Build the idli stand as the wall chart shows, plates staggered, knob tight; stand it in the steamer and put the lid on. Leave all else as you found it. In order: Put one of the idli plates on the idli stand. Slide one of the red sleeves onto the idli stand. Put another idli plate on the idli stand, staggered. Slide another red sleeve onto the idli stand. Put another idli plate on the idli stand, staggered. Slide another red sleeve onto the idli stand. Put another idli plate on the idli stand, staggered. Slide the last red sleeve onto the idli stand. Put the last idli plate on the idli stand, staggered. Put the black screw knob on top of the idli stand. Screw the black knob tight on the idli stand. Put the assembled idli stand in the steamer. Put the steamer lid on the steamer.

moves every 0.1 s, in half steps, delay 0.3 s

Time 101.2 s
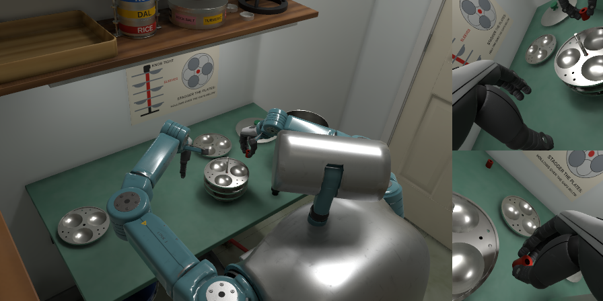C538 R534725542500600501447499585013t515533624i521561624m504562625e616687499 L481713503500600500497500400070t515496624i521411626m504411625e460671409

R445470444498492501500t501513496
R442488439500492500500t501511497
R453498451500494500500t500510497i499494498
R468500468500496500500t500509497m501496498
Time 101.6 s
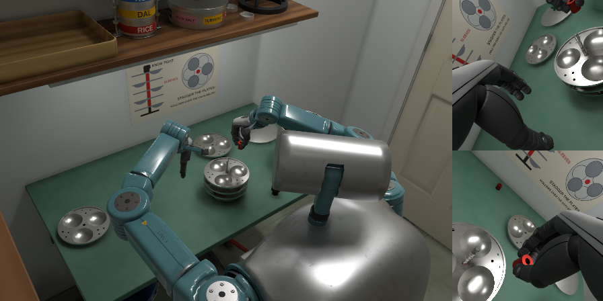C538 R524713532500600500442500581010t516535623i521560624m504562625e608683501 L481713503500600500497500400070t515496624i521411626m504411625e460671409

R484500484i500495499
Rt500508498i500496499
Rt500507498
Rm500496499
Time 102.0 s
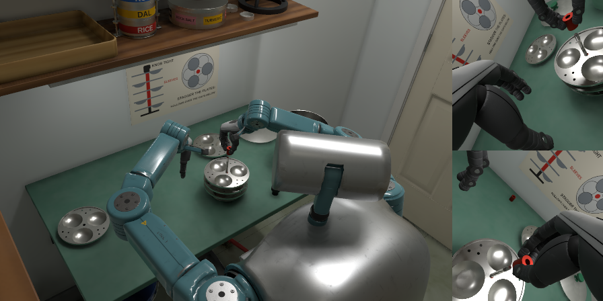C538 R516712524500600500439500579011t515534624i521560625m504562625e602684501 L481713503500600500497500400070t515496624i521411626m504411625e460671409

R502502499t500506498i500497499m500497499
R501504497502500503500
R500506496501500506500
R501508497
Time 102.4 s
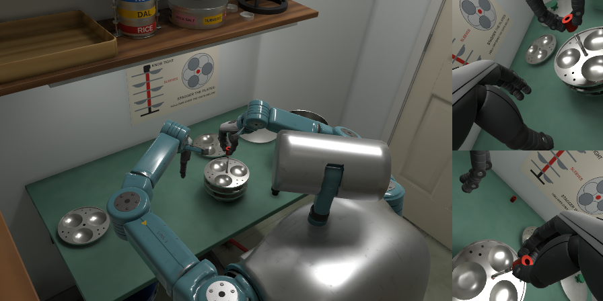C538 R516712524500600500439500579011t515534624i521560625m504562625e602684501 L481713503500600500497500400070t515496624i521411626m504411625e460671409

R500512500501500502500
R500512500t501507498i499496499
R500512500t501508498m500496499
R500512500
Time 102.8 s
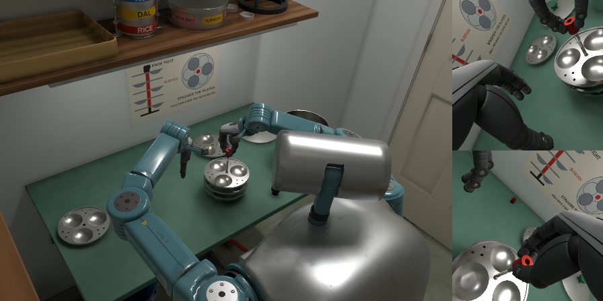C538 R516714524497600501439497579012t515534624i521560625m504562625e604685500 L481713503500600500497500400070t515496624i521411626m504411625e460671409

R500512500
R500510500t500507498
R500506500t500505499i500497499m500497499
R500504500t500504499
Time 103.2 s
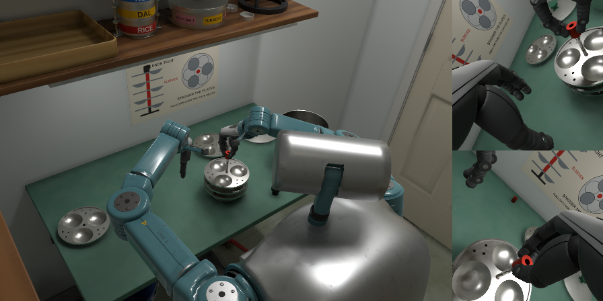C538 R516717524497600501439497579011t516534624i521560625m504562625e604687500 L481713503500600500497500400070t515496624i521411626m504411625e460671409

Ri500498499m500498499
Rt499503499
Rt499502499i500499500
R500502500t499503499
